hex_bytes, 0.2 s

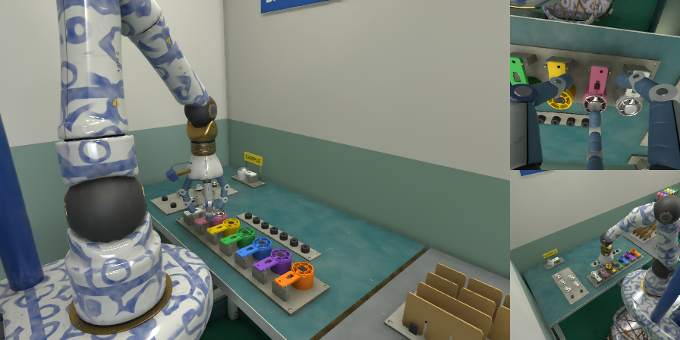R -124 349 714, 0 100 0, -27 0 96, 64, tips 0 -40 146, 35 20 147, -35 20 147. Base. Camera 416, 0 32 95, 100 1 0

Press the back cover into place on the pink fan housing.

8177ED8038008008008C1800800800800800800800800800800800800
